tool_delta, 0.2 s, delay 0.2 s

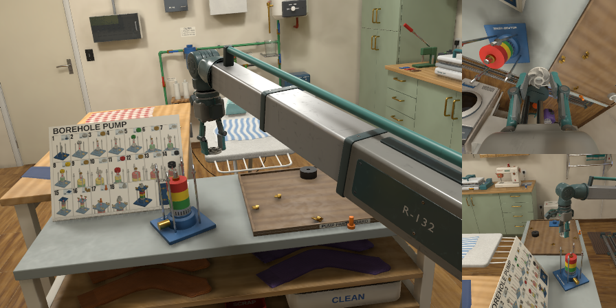R -78 360 1042, 1 100 0, 85 -1 53, 41. Camera 581, -3 35 94, 100 8 0

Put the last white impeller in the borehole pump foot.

R520399496500500500496
